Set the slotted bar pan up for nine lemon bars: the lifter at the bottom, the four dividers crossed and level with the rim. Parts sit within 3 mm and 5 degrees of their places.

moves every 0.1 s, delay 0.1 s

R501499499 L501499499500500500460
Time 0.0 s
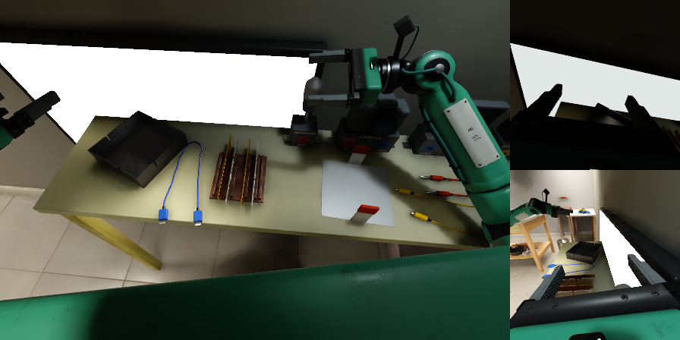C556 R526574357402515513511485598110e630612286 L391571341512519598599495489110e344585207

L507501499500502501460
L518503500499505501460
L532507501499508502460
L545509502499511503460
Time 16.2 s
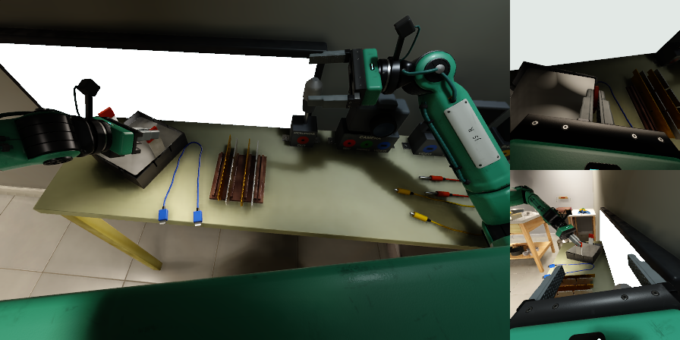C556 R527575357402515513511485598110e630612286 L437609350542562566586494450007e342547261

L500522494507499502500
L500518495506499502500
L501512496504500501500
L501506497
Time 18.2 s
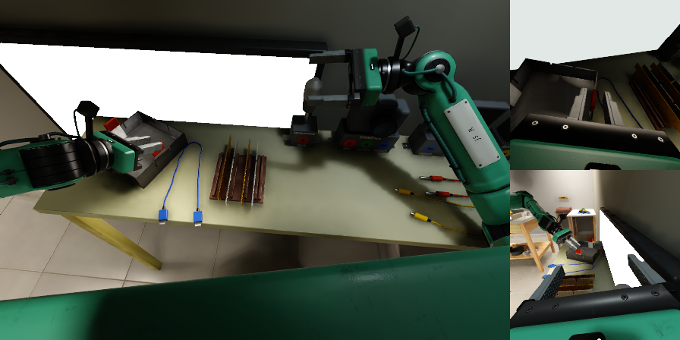C556 R527574357402515513511485598110e630612285 L436608344541557571587500450028e340551254

L530482494499492501500
L543496499498490501500
L549503502498488501500
L550507501498487501500e546506580
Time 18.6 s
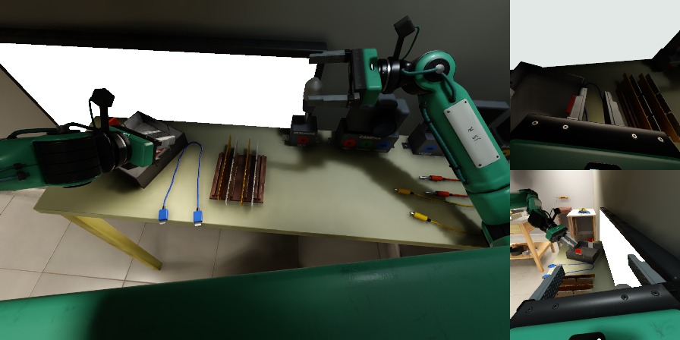C556 R527575357402515513511485598110e630612286 L452604344530560575593500463028e349551276

Re499500501 L551509500498487501482e555508578
L549510501498488501500e561512569
L548513500498488501500e563516561
L541513500499489500500e557517546
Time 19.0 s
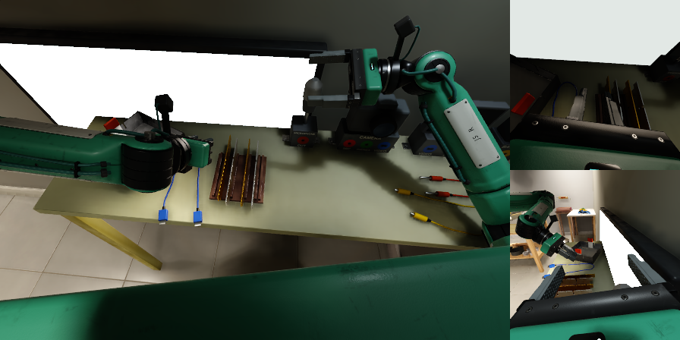C556 R527574357402515513511485598110e630612285 L473609344515562577598500481022e374556306

L534512499499491500500e549516533
L524509499499493501500e537510523
L516508499499495501500e525510514
L508503500e512506506
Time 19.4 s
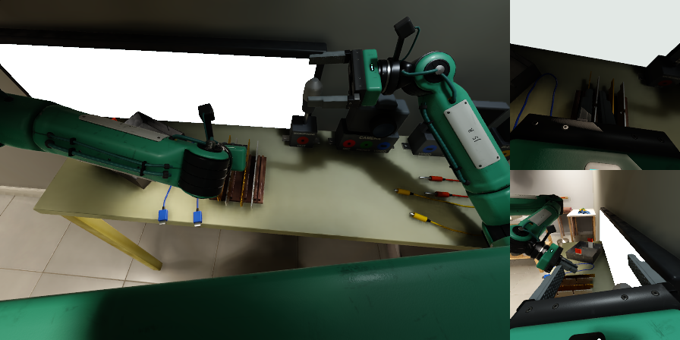C556 R526575357402514513511485598110e629612285 L484614344506564577600500492010e391561317

Le504500502
hold
L499499499
hold
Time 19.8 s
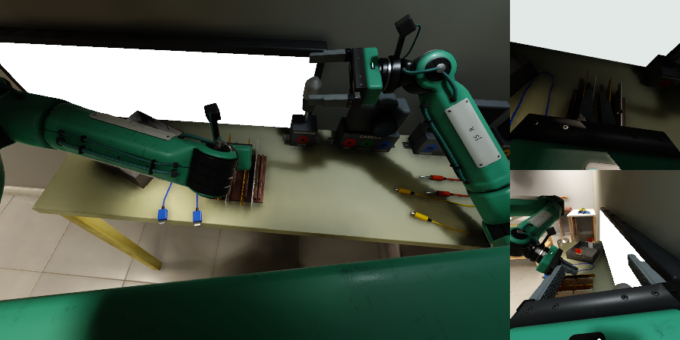C556 R527574357402515513511485598110e629612286 L485613345506564577600500492010e392561317

hold
hold
L498500499
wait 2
L499499499
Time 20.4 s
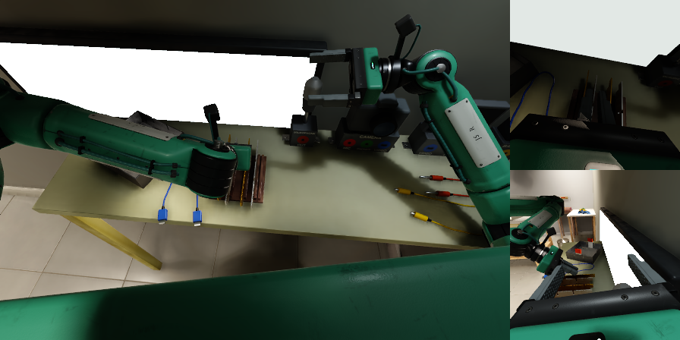C556 R527574357402515513511485598110e629612285 L485614345506564577600500492010e392561317

hold
L499502500
L500508504
L501514507
L501516507
L500517506
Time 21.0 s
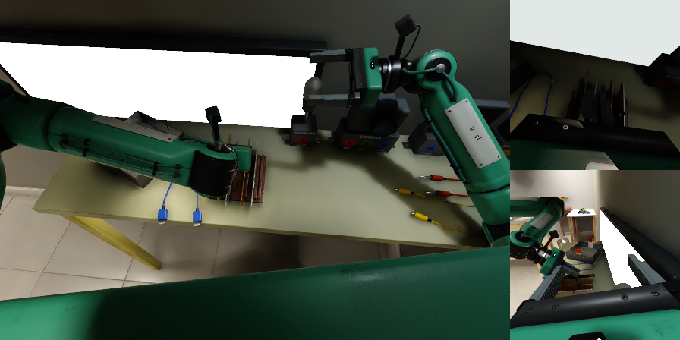C556 R527574357402515513511485598110e629612285 L485618347506564577600500492010e392564317

L500515504
L499510502
L499504500
L499501499
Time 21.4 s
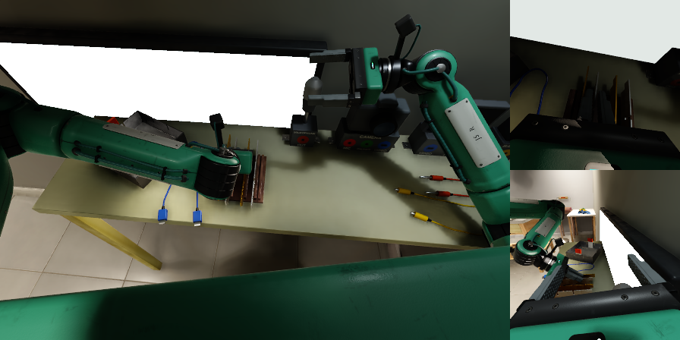C556 R527574357402515513511485598110e629612285 L485624349506564577600500492010e392567317

hold
L499499499500500499490
hold
L499499499500500500500
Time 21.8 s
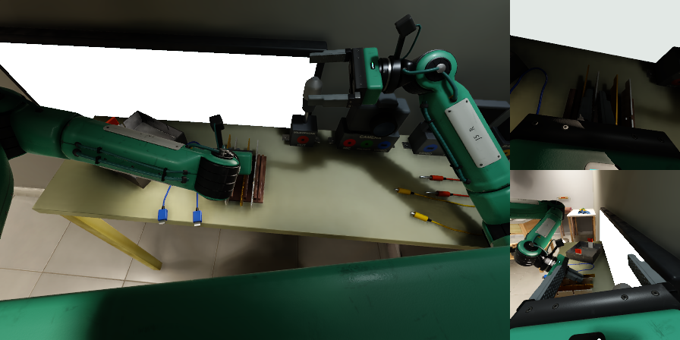C556 R527574357402514513511485598110e629612285 L485624349507564577600499492002e392567317

hold
hold
hold
L499488499
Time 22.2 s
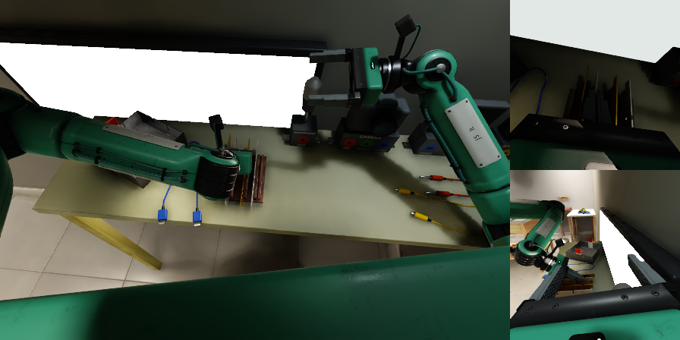C556 R527574357402514513511485598110e629612285 L485624349506564577600500492002e392567317

L499476499
L499462499
L497454500500499500500
L486455503500495500500
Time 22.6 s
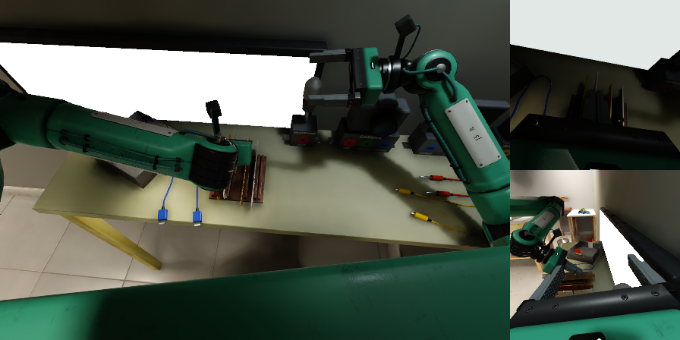C556 R527574357402514513511485598110e630612285 L485610349506564577600500492002e391558317

L474463507499489499500
L463478510499485499500
L456491512499482499500
L454498512499481500500
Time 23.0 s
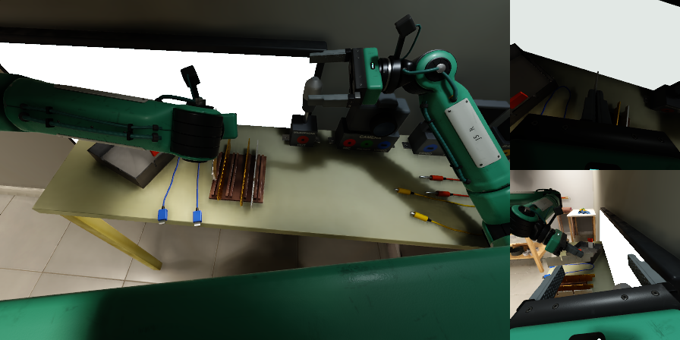C556 R527574357402514513511485598110e629612285 L471600353492565575599499512002e383553313

L455499512499481500500
L456500511499481500500
L455500510499481500500
L456500510499481499500e486499489
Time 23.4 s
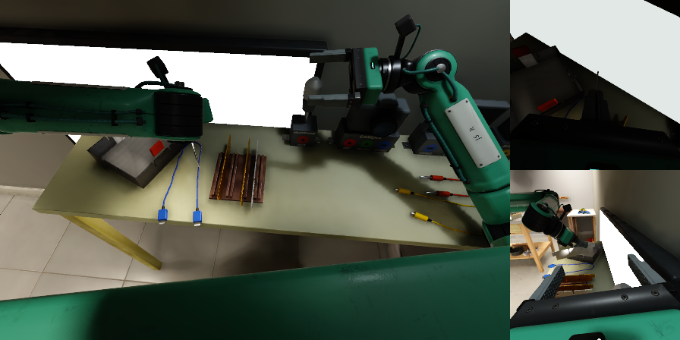C556 R527574357402515513511485598110e630612285 L452600358472567569592499539002e376553308

L456499510500480499500
L456499510499481500500
L456500509499481500500
L456499510499481500500
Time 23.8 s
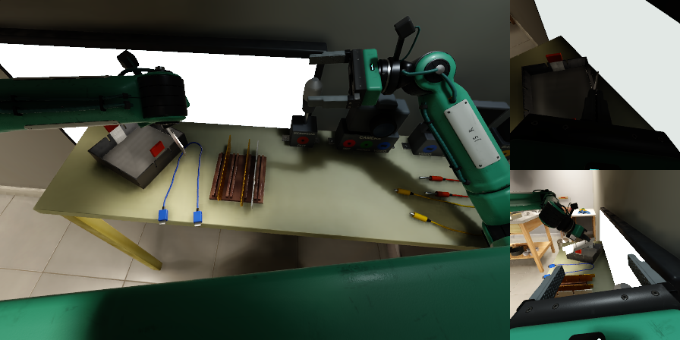C556 R527575357402515513511485598110e630612285 L433601363454568558577499563002e370554303

L457499510499481499500
L457499509499481499500
L458502508499482500500
L467512507499486500500
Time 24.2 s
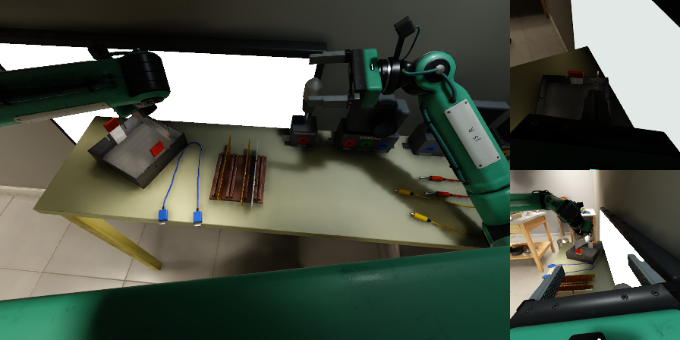C556 R527575357402515513511485598110e630612285 L415601367441569541557499582002e366555299

L478521505500491500500
L490522502500496500500e503508502
L497516500
L501508499
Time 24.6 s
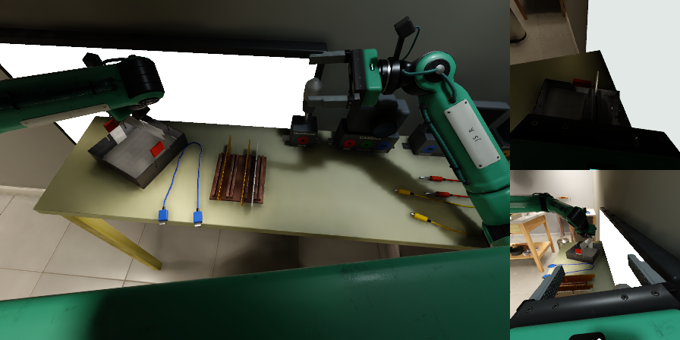C556 R527575357402515513511485598110e630612285 L409610369438570536550500587002e366558299

L501503499500500500500
hold
L500499499
hold
hold
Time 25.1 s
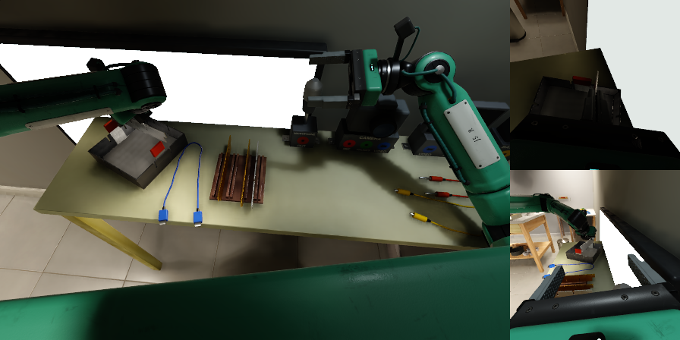C556 R527575357402515513511485598110e630612285 L409611369438569536550500587002e366559299

L500498499
L501498499
hold
hold
hold
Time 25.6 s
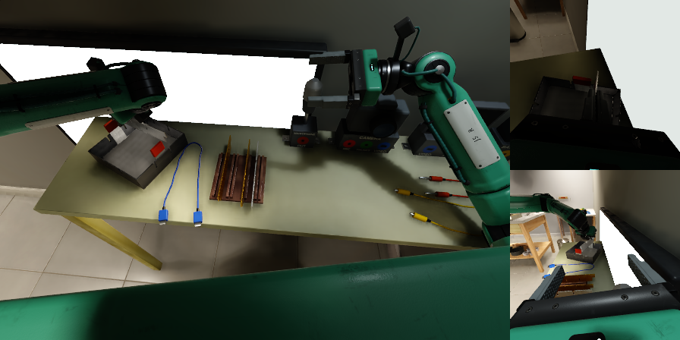C556 R527575357402515513511485598110e630612285 L410611369438569536550500587002e367559299

L499503500
L498507502501500500500
L498510501
L499512500
L500513499
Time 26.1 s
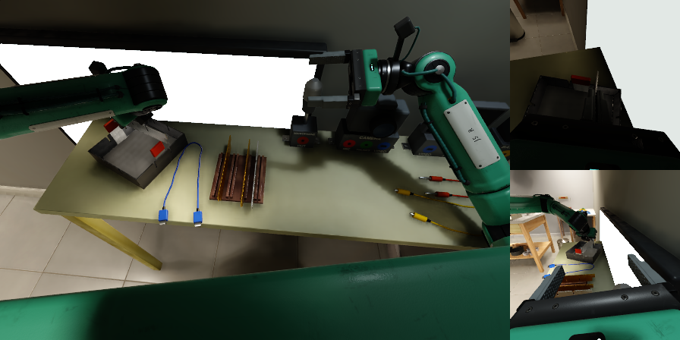C556 R527575357402515513511485598110e630612285 L409613370438569536550499587002e367560299

L500513499
L498511500
L497509500
L498509499501500501500
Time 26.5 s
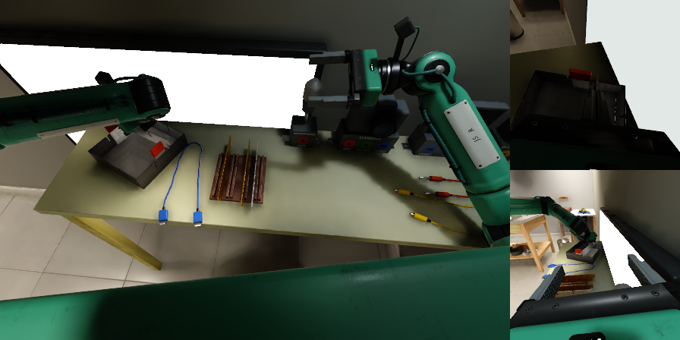C556 R527575357402515513511485598110e630612285 L409620370438569536550499587002e367563299

L500510498501500502500
L501510498502500504500
L502508498503500504500
L501504498502500503500
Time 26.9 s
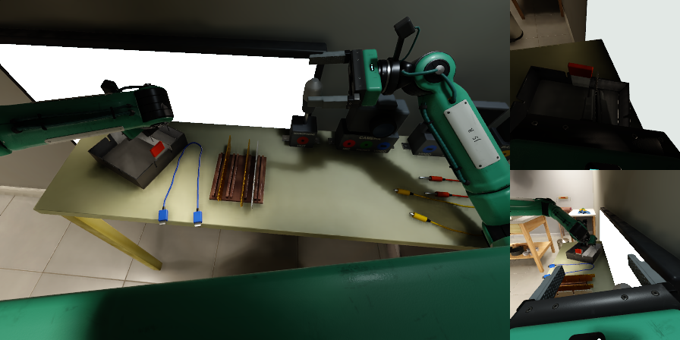C556 R527575357402515513511485598110e630612285 L409624370435566538550499587002e369566300

hold
hold
L500500499500500500515
hold
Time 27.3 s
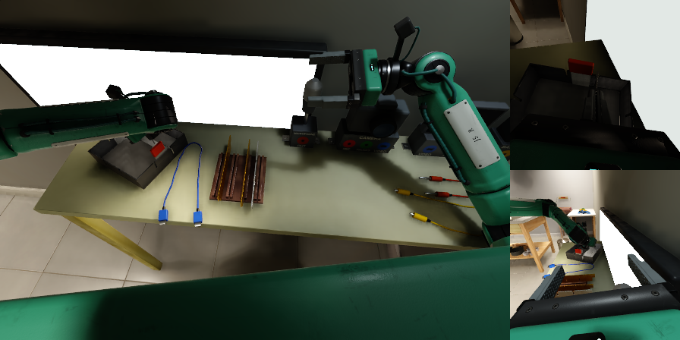C556 R527575357402515513511485598110e630612285 L409625370434564539550499587004e369566301

L500499499
hold
L500497499
L500488499
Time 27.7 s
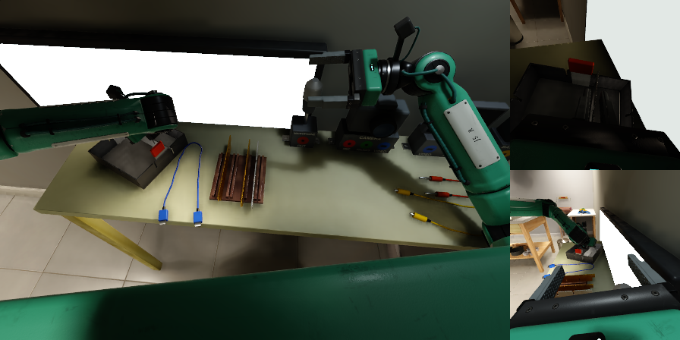C556 R527575357402515513511485598110e630612285 L409625370434564539550499587017e369566301

L499476499
L500461499
L503453498500501500500e497475500
L517459495500506500500
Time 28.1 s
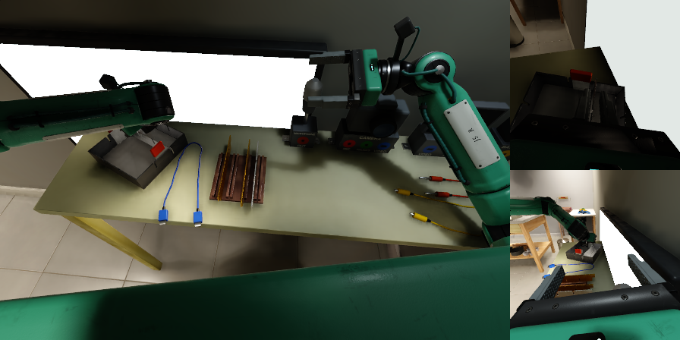C556 R527575357402515513511485598110e630612285 L410613370434564539550499586017e368559300

L533472491500511500500
L546487487501516500500
L552498485501519501500
L554504484500520501500
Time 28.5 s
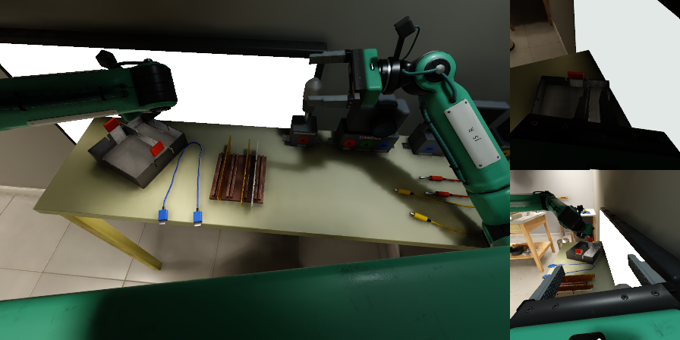C556 R527575357402515513511485598110e630612285 L424603366442564551565499576017e372556304

L555504484500520500500
L554504484500519500500
L554505483501519500500e524502517
L554506483501519500500e525502517
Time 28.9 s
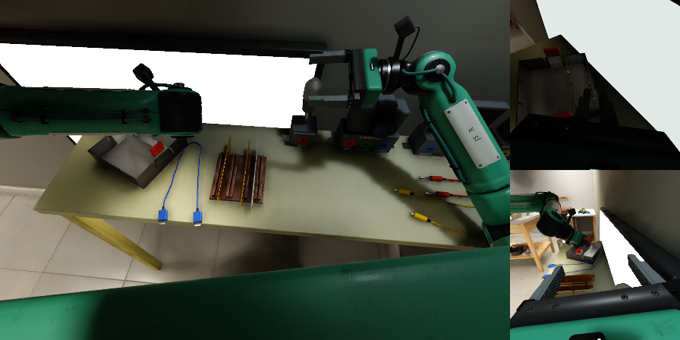C556 R527575357402515513511485598110e630612285 L448605359458563566584499554017e381557311

L555506483501520500497e529502517
L555508483500520500500
L555508483500520500500
L554509482500520500500
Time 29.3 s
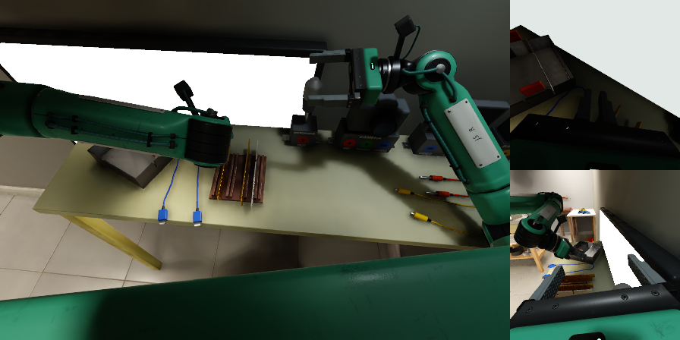C556 R527574357402515513511485598110e629612285 L471608352479562575596499527014e394558318

L552509482500519500500
L548509483500517500500
L540508485501514500500
L529507489501511500500
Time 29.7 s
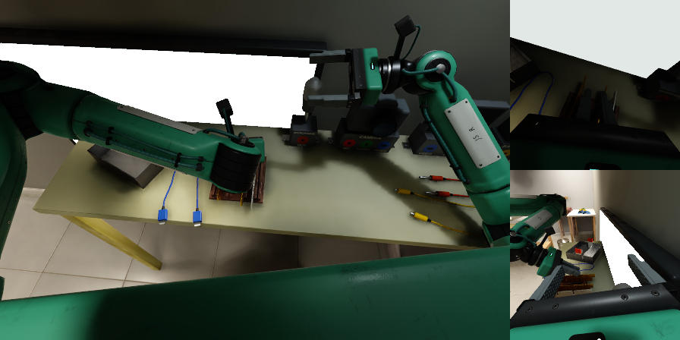C556 R526574357402514513511485598110e629612285 L493612345499562579600500502014e406561323

L518505492500508500500
L508501496
L502500498500501499500
hold
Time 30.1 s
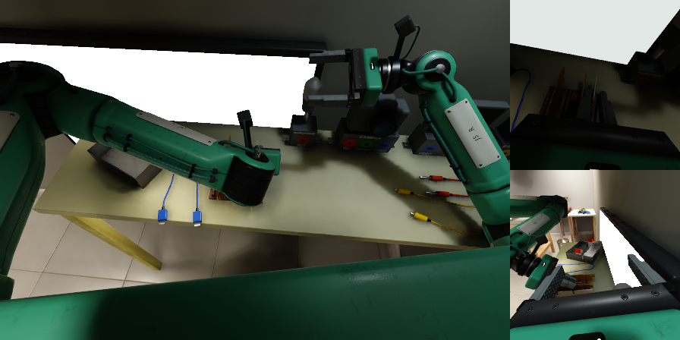C556 R526574357402515513511485598110e629612285 L500614343506561579600500492014e409562324

L499499499
L499500500
L500506504
L500512507
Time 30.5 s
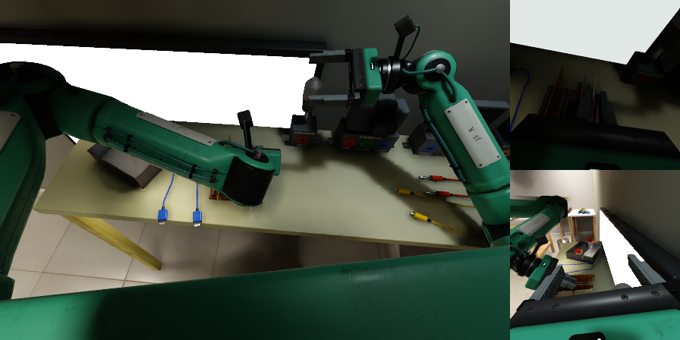C556 R526574357402514513511485598110e629612285 L500615344506561579600500492014e409562324

L500516508
L499516506
L499515505
L499511503
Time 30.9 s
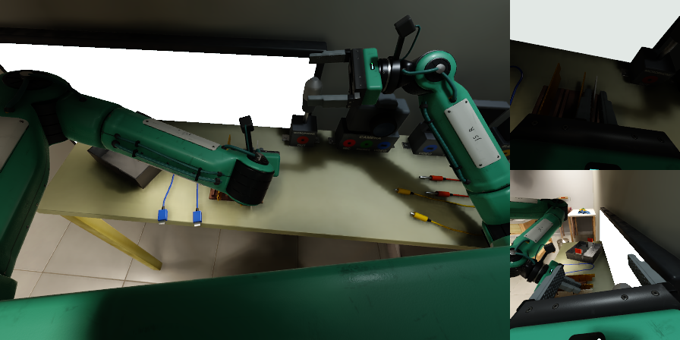C556 R526574357402515513511485598110e629612285 L500622347506561579600500492014e409566324

L499507501
hold
hold
L500498499500500500487
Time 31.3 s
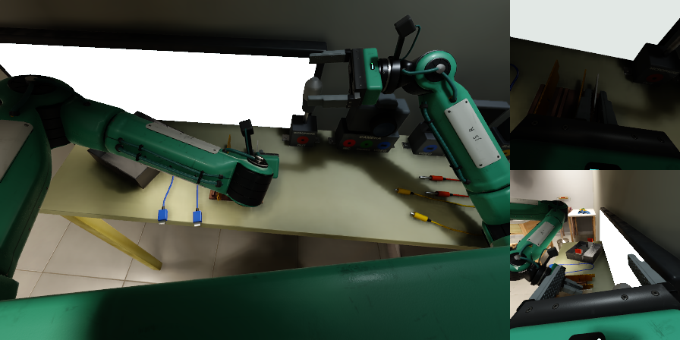C556 R526574357402514513511485598110e629612285 L500624348506561579600500492014e409567323

hold
hold
hold
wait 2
L499488499
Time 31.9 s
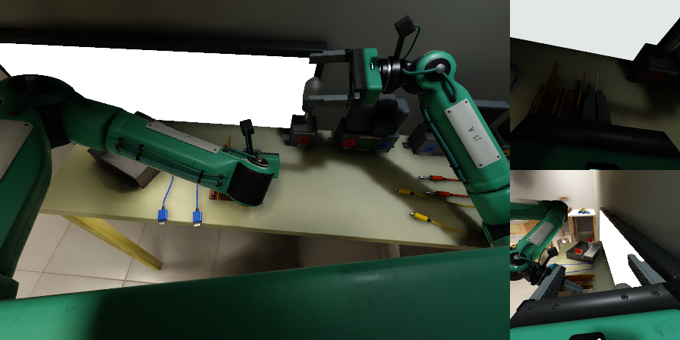C556 R526574357402515513511485598110e629612285 L500624348506561579600500492001e409567324

L499475499
L499461499
L496453500500499500500
L484455501500495500500
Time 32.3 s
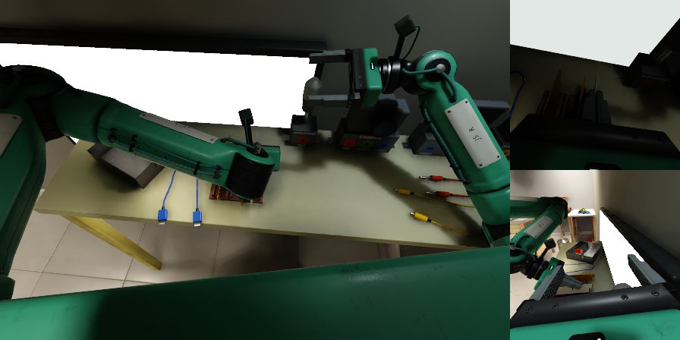C556 R526574357402514513511485598110e629612285 L500612347506561579600500492001e408558324

L469464503499490500500
L454479505499486499500
L444492507499483499500e466493486
L439498507499481499500e464499484
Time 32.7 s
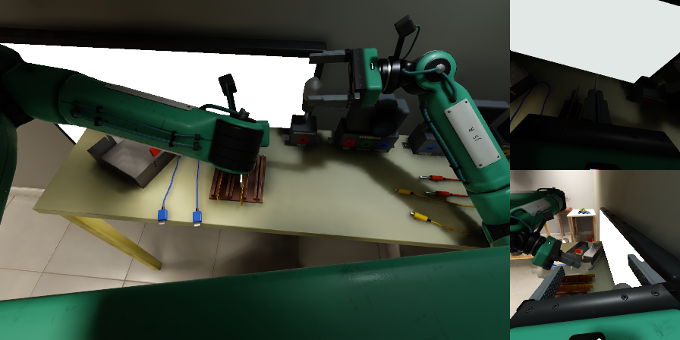C556 R526574357402514513511485598110e629612285 L486600349494562578600499508001e396552320

Re499499501 L440499506499480500500e465501483
L441500505499481500500e467503481
L441500505499481500500e468500480
L441500504499480500500
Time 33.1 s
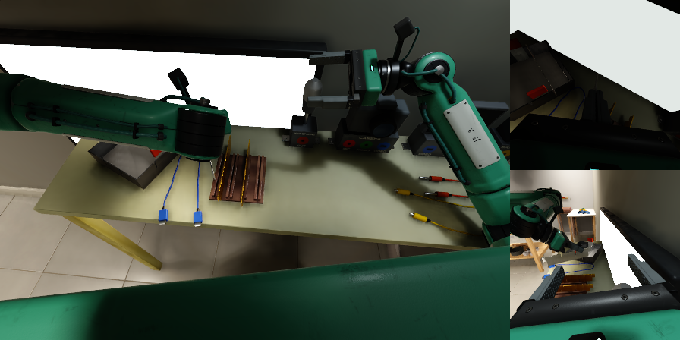C556 R527575357402514513511485598110e630612285 L460600352474564572594499535001e381553311

L440499504499480500500
L442499504499481499500
L441499505499480499500
L441500504499480500500
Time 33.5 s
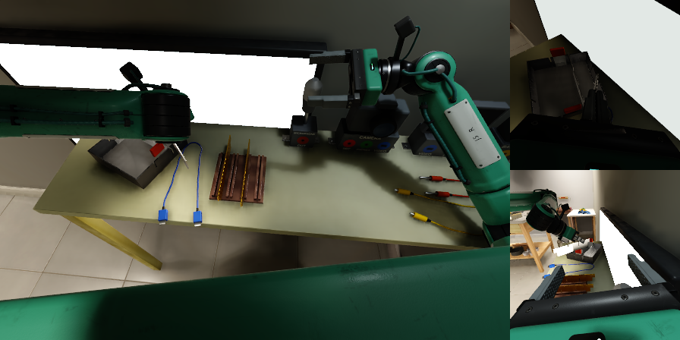C556 R527575357402515513511485598110e630612285 L436600355455565561580498561001e369553301

L442500504499481500500
L442500504499481500500
L445502503499482500500e482500480
L458511502500486500500e488502486
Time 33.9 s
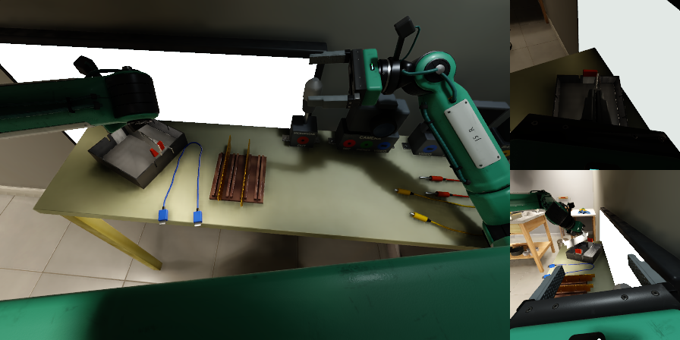C556 R527575357402515513511485598110e630612285 L411601357440567545559500581001e359554292

L473521501500491500500
L488523500
L497517500500499500500
L500509499
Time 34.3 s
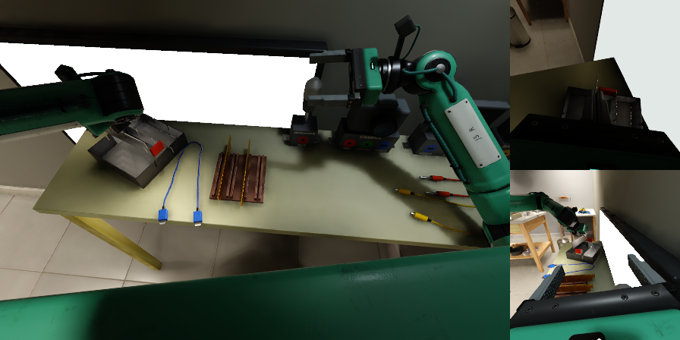C556 R527574357402515513511485598110e630612285 L401609358436567537550500587001e358557289

L501502499
hold
hold
hold
L500502499
